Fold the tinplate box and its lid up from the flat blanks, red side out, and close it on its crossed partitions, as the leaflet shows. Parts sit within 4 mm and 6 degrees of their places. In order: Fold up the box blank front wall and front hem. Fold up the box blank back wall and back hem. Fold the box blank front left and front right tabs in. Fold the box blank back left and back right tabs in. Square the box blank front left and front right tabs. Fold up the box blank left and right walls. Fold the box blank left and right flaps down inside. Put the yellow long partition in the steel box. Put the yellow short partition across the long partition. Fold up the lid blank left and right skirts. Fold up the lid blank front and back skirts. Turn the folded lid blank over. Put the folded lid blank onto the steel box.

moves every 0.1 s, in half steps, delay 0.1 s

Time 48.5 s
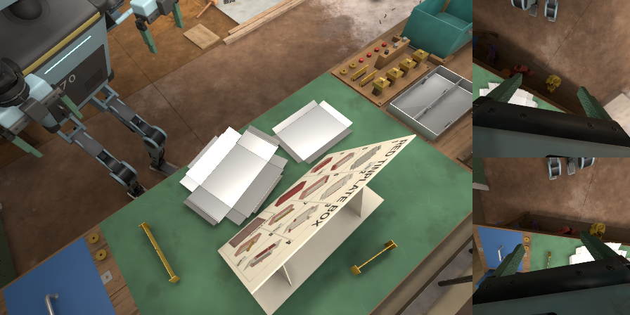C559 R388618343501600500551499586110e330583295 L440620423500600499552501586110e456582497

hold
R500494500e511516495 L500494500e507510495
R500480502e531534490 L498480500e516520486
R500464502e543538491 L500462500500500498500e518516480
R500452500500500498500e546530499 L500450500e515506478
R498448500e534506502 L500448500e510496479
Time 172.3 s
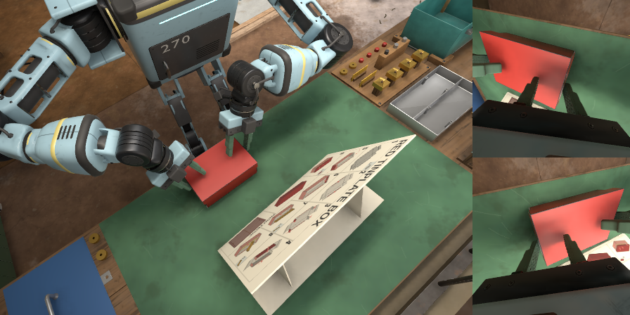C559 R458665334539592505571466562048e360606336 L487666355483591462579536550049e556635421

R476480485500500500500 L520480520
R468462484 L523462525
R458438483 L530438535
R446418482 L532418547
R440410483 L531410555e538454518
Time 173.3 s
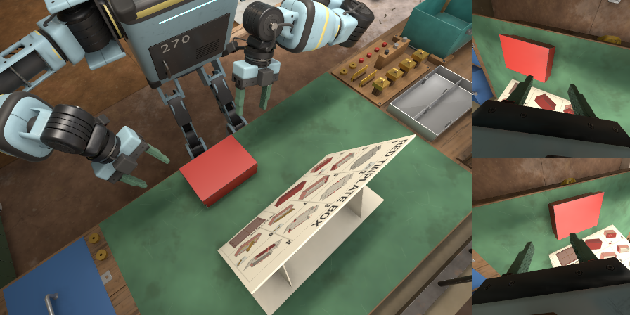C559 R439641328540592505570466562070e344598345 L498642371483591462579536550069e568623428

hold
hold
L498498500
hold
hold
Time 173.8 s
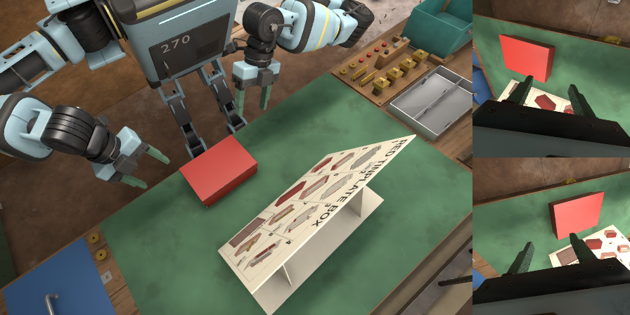C559 R439641328540592506571466562070e344598345 L498642371483591462579536550069e567623428

hold
hold
hold
hold
hold
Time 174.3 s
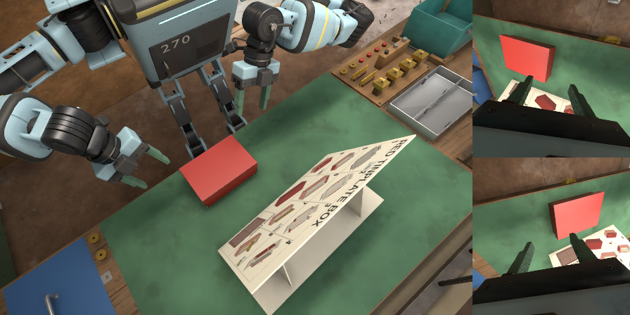C559 R439641328540592506571466562070e344598345 L497641371483591462579536550069e567623428

hold
hold
hold
hold
hold
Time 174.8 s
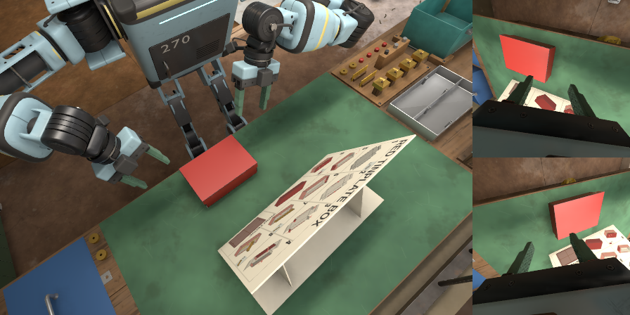C559 R439641328540592506571466562070e344598345 L497641371483591462579536550069e567623428

done
